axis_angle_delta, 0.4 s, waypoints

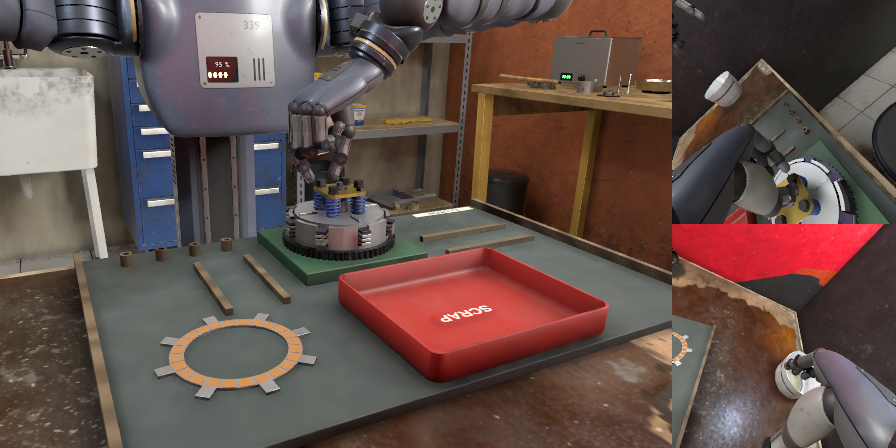R 461 -345 297, 0 0 -100, 92 -39 0, 96, tips 15 -12 123, 21 106 124, 4 106 125, -13 107 122, -28 104 102. L 430 23 112, 0 1 -100, 3 100 1, 6, tips 15 -32 124, 15 -62 125, 6 -43 74, -10 -41 66, -21 -39 59. Camera 1061 -232 268, -87 38 -31, 40 92 2

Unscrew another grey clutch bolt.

right position: 0.0 -0.1 0.0
left position: 0.0 0.0 -0.1; rotation: 0.00 0.00 -1.00 47.5; thumb: 0.0 0.1 0.0; index: 0.0 0.0 0.0; middle: 0.0 0.0 0.0; ring: 0.0 0.0 -0.1; little: 0.0 0.0 0.0
